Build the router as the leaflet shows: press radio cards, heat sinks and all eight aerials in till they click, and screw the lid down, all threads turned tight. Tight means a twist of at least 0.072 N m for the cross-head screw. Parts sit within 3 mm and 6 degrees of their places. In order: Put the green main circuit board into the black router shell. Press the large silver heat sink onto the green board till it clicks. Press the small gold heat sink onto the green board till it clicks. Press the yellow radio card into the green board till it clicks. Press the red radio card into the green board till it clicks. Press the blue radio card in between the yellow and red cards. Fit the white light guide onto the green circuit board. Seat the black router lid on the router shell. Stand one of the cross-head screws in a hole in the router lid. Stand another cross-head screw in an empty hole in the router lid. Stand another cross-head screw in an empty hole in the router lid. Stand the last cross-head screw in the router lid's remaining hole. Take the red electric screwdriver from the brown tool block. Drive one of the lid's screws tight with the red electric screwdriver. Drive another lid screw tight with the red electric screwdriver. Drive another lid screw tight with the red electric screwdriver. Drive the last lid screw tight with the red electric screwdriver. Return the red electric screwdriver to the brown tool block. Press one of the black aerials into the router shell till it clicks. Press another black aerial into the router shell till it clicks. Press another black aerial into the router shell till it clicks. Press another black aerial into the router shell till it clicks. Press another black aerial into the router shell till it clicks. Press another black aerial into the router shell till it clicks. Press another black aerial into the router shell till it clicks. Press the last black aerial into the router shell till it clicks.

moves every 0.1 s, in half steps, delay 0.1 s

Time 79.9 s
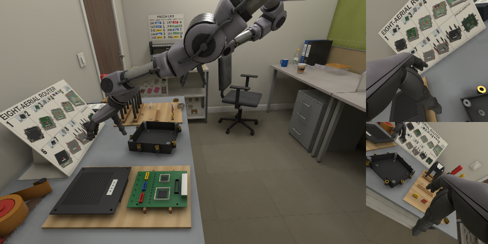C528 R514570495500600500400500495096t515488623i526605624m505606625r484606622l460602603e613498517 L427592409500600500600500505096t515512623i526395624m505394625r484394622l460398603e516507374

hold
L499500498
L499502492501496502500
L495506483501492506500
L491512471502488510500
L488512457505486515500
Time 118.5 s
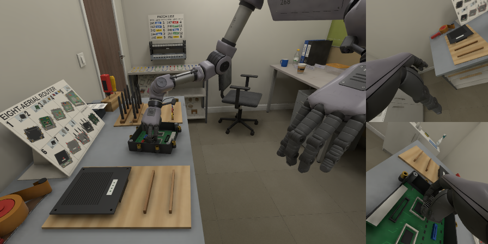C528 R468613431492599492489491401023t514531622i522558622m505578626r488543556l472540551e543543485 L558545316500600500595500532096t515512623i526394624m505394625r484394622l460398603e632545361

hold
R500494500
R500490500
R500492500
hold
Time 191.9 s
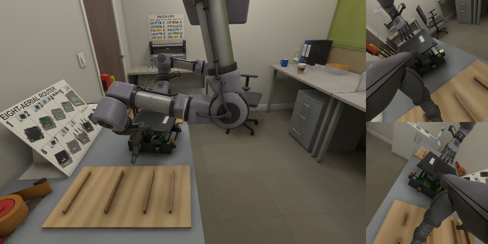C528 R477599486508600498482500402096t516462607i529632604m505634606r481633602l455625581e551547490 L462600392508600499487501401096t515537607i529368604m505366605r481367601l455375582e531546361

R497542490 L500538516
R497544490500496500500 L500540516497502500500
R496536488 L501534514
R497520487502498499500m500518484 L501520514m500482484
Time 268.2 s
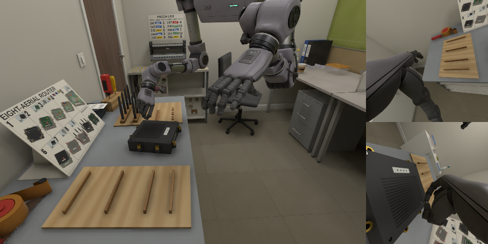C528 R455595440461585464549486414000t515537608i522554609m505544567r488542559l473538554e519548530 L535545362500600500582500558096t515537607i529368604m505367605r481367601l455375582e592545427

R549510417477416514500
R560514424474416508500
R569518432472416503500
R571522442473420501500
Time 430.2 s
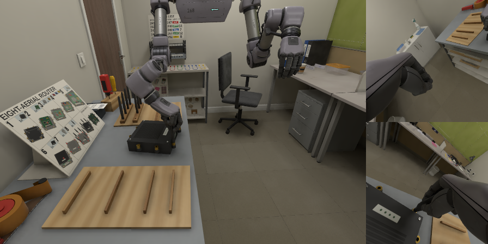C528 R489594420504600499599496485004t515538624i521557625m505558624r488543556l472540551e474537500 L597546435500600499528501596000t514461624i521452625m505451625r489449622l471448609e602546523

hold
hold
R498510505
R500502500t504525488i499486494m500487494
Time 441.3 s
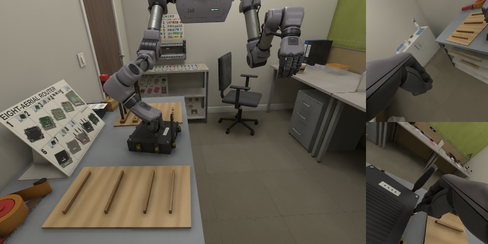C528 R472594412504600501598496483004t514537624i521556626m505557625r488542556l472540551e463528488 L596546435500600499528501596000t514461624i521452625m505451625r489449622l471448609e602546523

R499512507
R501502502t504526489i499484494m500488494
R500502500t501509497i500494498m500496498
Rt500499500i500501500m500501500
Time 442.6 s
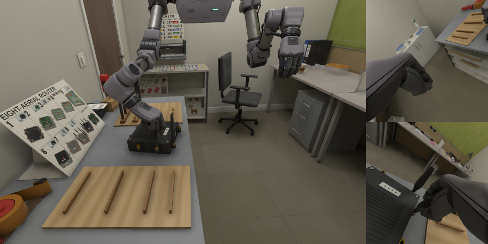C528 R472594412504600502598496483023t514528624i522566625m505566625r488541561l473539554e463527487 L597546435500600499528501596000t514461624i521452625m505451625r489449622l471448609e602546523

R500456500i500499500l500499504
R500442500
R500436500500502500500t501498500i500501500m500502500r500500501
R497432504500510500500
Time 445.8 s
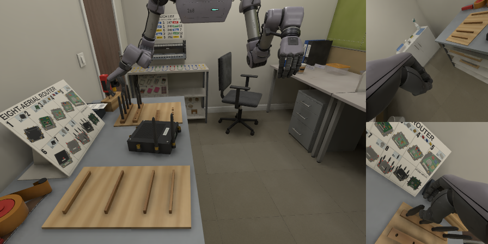C528 R414581488500600501400500495031t515524624i523570625m505570625r489540566l473538559e443540571 L597546435500600499528501596000t514461624i521452625m505451625r489449622l471448609e602546523

R501568502t500502500i500498500m500498500r500499500l500500501
R501566502t500502500r500499500l500500501
R500550500t501511497i500494499m500494498r500500499l500500499
R500534500t500500501i500499500m500498500r500501501l500499500 Li500498500
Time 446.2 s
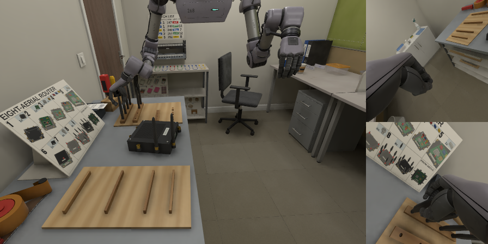C528 R414596488500600501400500494024t515528624i522567625m505567625r489539566l473538560e449542571 L597546435500600499528501596000t514461624i521452625m505451625r489449622l471448609e602546523

R500516500t499501501i500497501m500496501
Rt499498502i500498501m500498502r500500501l500500501
Rt500502500i500496500m500496500
Rt500504500i499494500m500495500 Li500498500
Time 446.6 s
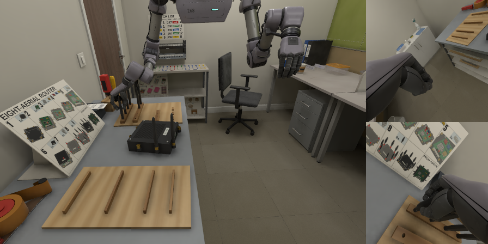C528 R414599488500600501400500494017t515531624i522563626m505562626r489540566l473537560e450543571 L597546435500600499528501596000t514461624i521452625m505451625r489449622l471448609e602546523

Rt500504500i500495500m500495500
Rt500504500i500495500m500495500
Rt500504500i499494500m500494500
Rt501507498i500496498m500496498 Li500498500
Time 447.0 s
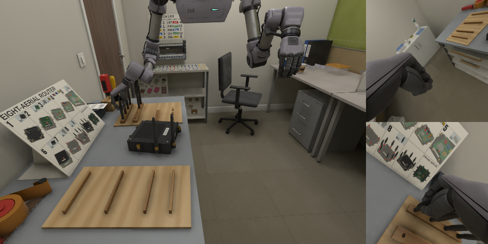C528 R414599488500600501400500494009t515534625i521558626m505557626r489540566l473538560e450543571 L597546435500600499528501596000t514461624i521452625m505451625r489449622l471448609e602546523

Rt502521492i499490496m500491495r500500498l500500498
Rt504533484i499485493m500486492r500500497
Rt504535482i499482492m500485491l500500497
R500498500i498481492m500483491r500500497 Li500498500
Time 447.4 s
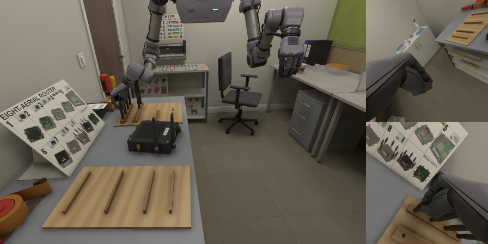C528 R414599488500600501400500494005t515537624i521557625m505556625r489540564l473538558e450543571 L597546435500600499528501596000t514461624i521452625m505451625r489449622l471448609e602546523

R500484500r500500497l500500498
R500470500t505533483l500500498
R500466500i498480491r500500497l500500498
R500470500 Li500498500
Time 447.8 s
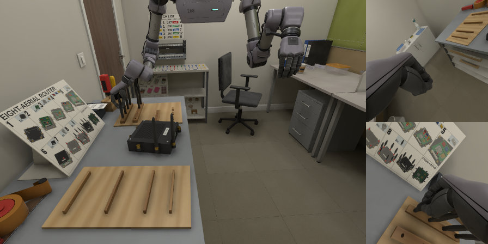C528 R414594488500600500400500494005t515537624i521557626m505556625r489540560l473538555e448542571 L597546435500600499528501596000t514461624i521452625m505451625r489449622l471448609e602546523

R500482500m500483490r500501497l500501498
hold
hold
R511496483500486500500r500501499l500501498 Li500498500
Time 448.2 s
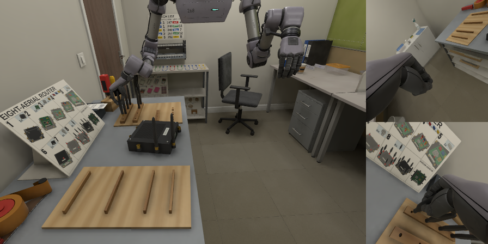C528 R414591488500600501400500494005t515537624i521557626m505556625r488541557l473539553e447542571 L597546435500600499528501596000t514461624i521452625m505451625r489449622l471448609e602546523

R524492464500470500500
R539492445500450500500
R548496433498430501500r500501499l500501499
R553494421498420501500 Li500498500
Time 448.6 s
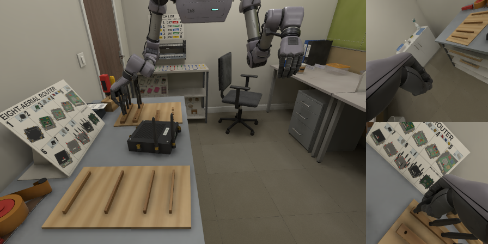C528 R420590479500600501406500466005t515537624i521557626m505556625r488542557l472539551e453544569 L597546435500600499528501596000t514461624i521452625m505451625r489449622l471448609e602546523

R556490411498414501500
R555486400497416499500
R555482395497414499500
R552478395497414499500 Li500498500
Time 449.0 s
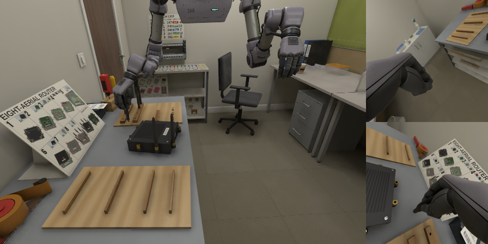C528 R432588459499600500445499416004t515537624i521557626m505556625r488543556l472540551e455547558 L597546435500600499528501596000t514461624i521452625m505451625r489449622l471448609e602546523

R548476399497414499500
R543478404499412498500
R537480412499414498500
R532486424498414496500
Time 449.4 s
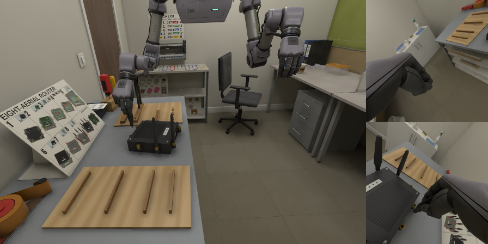C528 R442583437499600499507499400004t515537624i521557626m505556625r488543556l472540551e450547538 L597546435500600499528501596000t514461624i521452625m505451625r489449622l471448609e602546523

R527490433498412496500 Li500498500
R523494442498412496500
R520498448498414496500
R517504456499414498500
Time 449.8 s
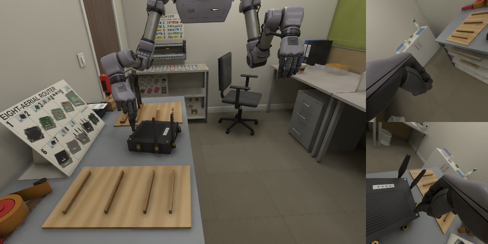C528 R448582423501600498567498425004t515537624i521557626m505556625r488543556l472540551e445540516 L597546435500600499528501596000t514461624i521452625m505451625r489449622l471448609e602546523

R515508465499416498500
R512512475501428497500 Li500498500
R508514485501440497500
R506516490499458498500
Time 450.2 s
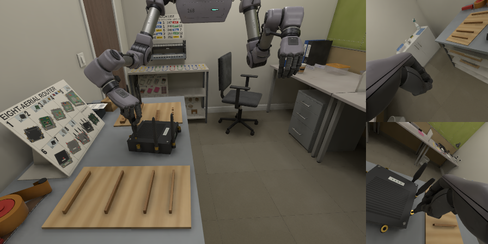C528 R451584416503600499597496476004t515537624i521557626m505556625r488543556l472540551e449528493 L597546435500600499528501596000t514461624i521452625m505451625r489449622l471448609e602546523

R503516496500478500500
R500512500
hold
Li500498500
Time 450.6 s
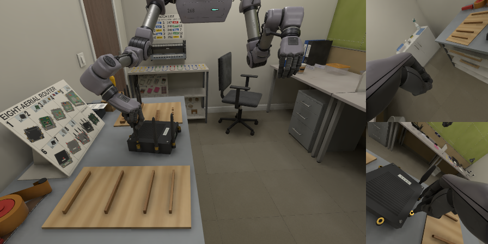C528 R452587415504600499599496491004t515537624i521557626m505556625r488543556l472540551e450525489 L597546435500600499528501596000t514461624i521452625m505451625r489449622l471448609e602546523

hold
R501502502
R501514502
R501526502
R500526500
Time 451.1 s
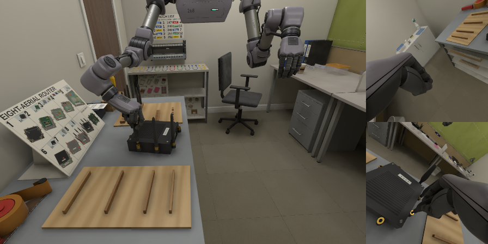C528 R452589416504600500599496490004t515537624i521557626m505556625r488543556l472540551e451524488 L597546435500600499528501596000t514461624i521452625m505451625r489449622l471448609e602546523

R501522502 Li500498500
R501520502
R500518504
R500520509
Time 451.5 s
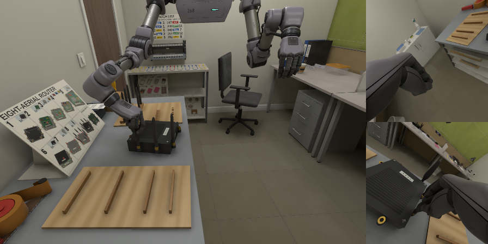C528 R452593416504600499599496490004t515537624i521557626m505556625r488543556l472540551e452523487 L597546435500600499528501596000t514461624i521452625m505451625r489449622l471448609e602546523

R500524513
R501524515
Li500498500
hold
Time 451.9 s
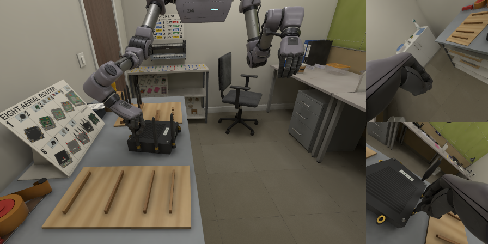C528 R452594416504600498599496490004t515537624i521557625m505556625r488543556l472540551e452524488 L596546435500600499528501596000t514461624i521452625m505451625r489449622l471448609e602546523

hold
R501510506
R501502502t503526489i499485494m500487494
R500500500t501509497i500495498m500495498
Rt500499500i500501500m500500499
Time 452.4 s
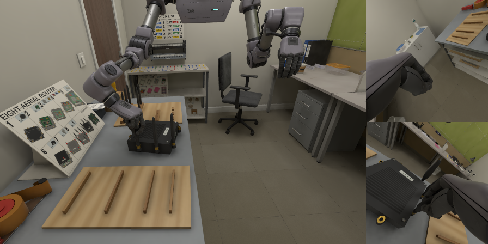C528 R452593416504600499599496490005t515537624i521557626m505556625r488543556l472540551e452523487 L597546435500600499528501596000t514461624i521452625m505451625r489449622l471448609e602546523

Rm500500499 Li500498500
Ri500501500m500501500
Rt500500499m500501500
Rt500498500i500503500m500503500
Rt500493500i501507500m500507500r500499503l500499502
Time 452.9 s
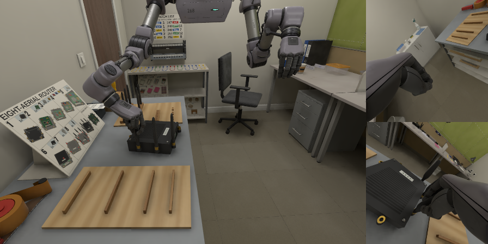C528 R452594416504600499599496490009t515535624i522559626m505559625r488543556l472540551e452523487 L597546435500600499528501596000t514461624i521452625m505451625r489449622l471448609e602546523

Rr500498506l500499504
Rt500496500i500503499m500504500r500497507l500499504
R500496500r500499506l500499505 Li500498500
R500478500i500499500r500500504l500499504
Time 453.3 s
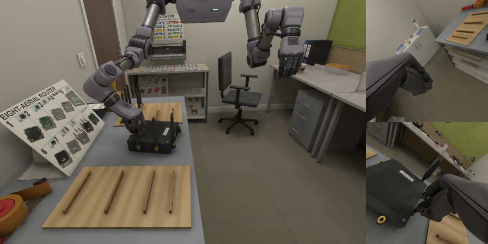C528 R452594416504600499599496490021t515529624i522565625m505565625r489540562l473539555e452523487 L597546435500600499528501596000t514461624i521452625m505451625r489449622l471448609e602546523

R500458500r500500503l500499504
R500444500
R500438500t500499501i500502500m500502500
R500436500500504500500
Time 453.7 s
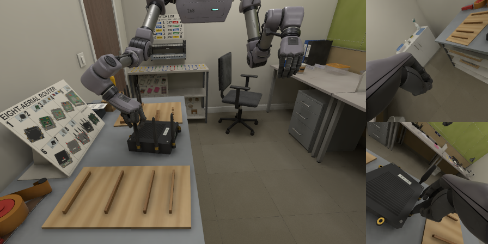C528 R452584416504600499599496490021t515529624i522565625m505565625r489540566l473538559e450526491 L597546435500600499528501596000t514461624i521452625m505451625r489449622l471448609e602546523

R497434504500514500500t500498500i500503500m500502500
R496444514502536499500t500496500i500504500m500504500 Li500498500
R493454524503558501500
R488472536503574501500
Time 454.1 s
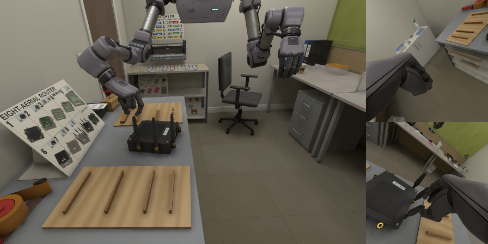C528 R451570417503600499596497471028t515526624i522569625m505569625r489540566l473538559e445532502 L597546435500600499528501596000t514461624i521452625m505451625r489449622l471448609e602546523

R485486547500582500500
R480502559500586500500
R475512568500588500500
R468520579500588500500
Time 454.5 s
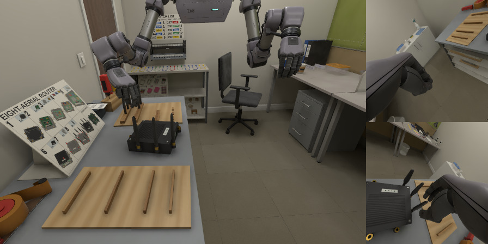C528 R447568429501600499560498420031t515524624i523570625m505570625r489540566l473538559e439541528 L597546435500600499528501596000t514461624i521452625m505451625r489449622l471448609e602546523

R463526588500586500500
R457530598500588500500 Li500498500
R455530606500590500500
R451526611501588502500
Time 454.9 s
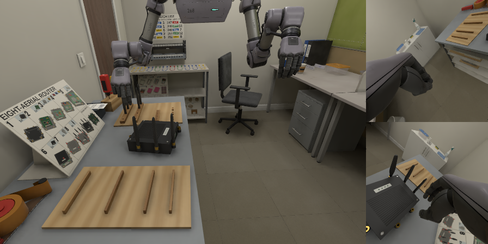C528 R439573449501600498498499400031t515524624i523570625m505570625r489540566l473538559e441543556 L597546435500600499528501596000t514461624i521452625m505451625r489449622l471448609e602546523

R447524613501586502500
R446518611501584502500
R446514611503586501500
R445508616503590501500
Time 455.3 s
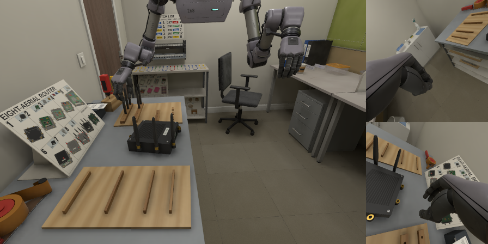C528 R428577473500600499438499422031t515524624i523570625m505570625r489540566l473538559e442538577 L597546435500600499528501596000t514461624i521452625m505451625r489449622l471448609e602546523

R445502614503588501500
R449496603503580501500 Li500498500
R453494594503574501500
R464496572504552503500
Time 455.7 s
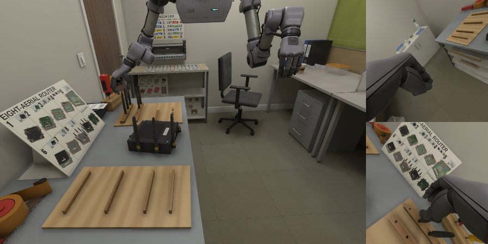C528 R417577497501600499404500473031t515524624i523570625m505570625r489540566l473538559e433528587 L597546435500600499528501596000t514461624i521452625m505451625r489449622l471448609e602546523

R477498549504532503500
R488500525503516501500
hold
hold
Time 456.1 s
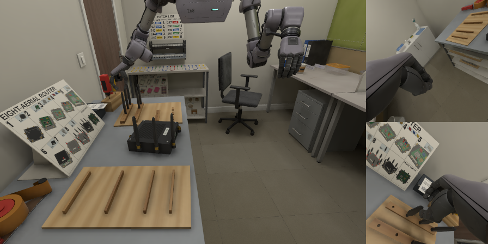C528 R413576505500600500400500495031t515524624i523570625m505570625r489540566l473538559e428523589 L597546435500600499528501596000t514461624i521452625m505451625r489449622l471448609e602546523

hold
R498518501
R498536501t500501500i500498500m500499500 Li500498500
R501554502t501504500
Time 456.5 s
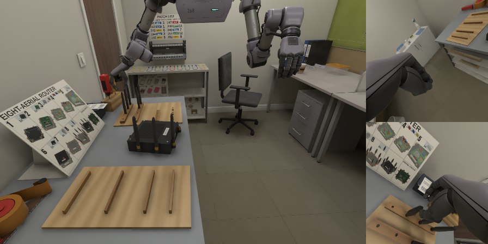C528 R412579506500600500400500495031t515524624i523570625m505570625r489540566l473538559e431525589 L596546435500600499528501596000t514461624i521452625m505451625r489449622l471448609e602546523

R500562500t501509498i500496499m500497499r500500498l500500499
R500566500t500502500i500498500m500498500r500500501l500499500
R500564500t500503500i500498500r500501500
R500550500t501509498i500495499m500496499r500501499l500500499
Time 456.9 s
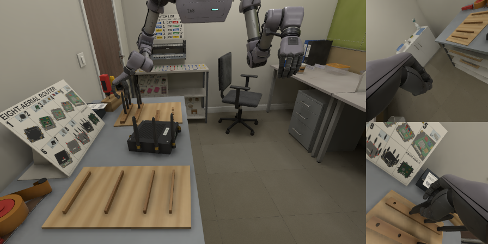C528 R413593506500600501400500494023t515529624i522567625m505568625r489540566l473537559e442532588 L597546435500600499528501596000t514461624i521452625m505451625r489449622l471448609e602546523

R501532502t500500501i500498500m500498500r500500501l500500501
R500516500t500502500i500496500m500496500r500499501l500500501
R500506500t499500501m500497501l500500501
Rt500503500i500496500m500496500 Li500498500
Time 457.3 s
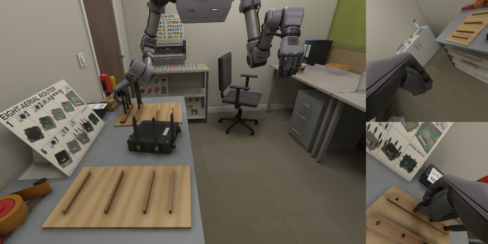C528 R413599506500600500400500494017t515532624i522563625m505564625r489540566l473537560e444533587 L597546435500600499528501596000t514461624i521452625m505451625r489449622l471448609e602546523

Rt500503500i500496500m500496500
Rt500503500i500496500m500495500
Rt500503500i500496500
Rt500499500m500495500
